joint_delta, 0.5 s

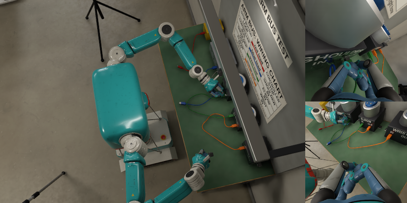R joints 107 122 -94 123 -42 54 -67, 385 -367 183, 43 61 -67, -2 -74 -68, 19, tips 0 9 111, -18 0 73, 0 41 123, 13 0 96. L joints 89 37 -90 92 8 -19 -91, 594 -59 53, 57 -75 -34, 21 -26 94, 8, tips 0 -8 111, -17 0 75, 0 -30 122, 13 0 97. Torso joints 334. Base. Camera 248 -586 1577, -4 37 -93, 97 -21 -12

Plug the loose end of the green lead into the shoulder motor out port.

R500500500500500500500485t500514483i500500506m500500500r502500502 L500500500498499500500499t500486482i500500505m500486500r502500500 B500500500
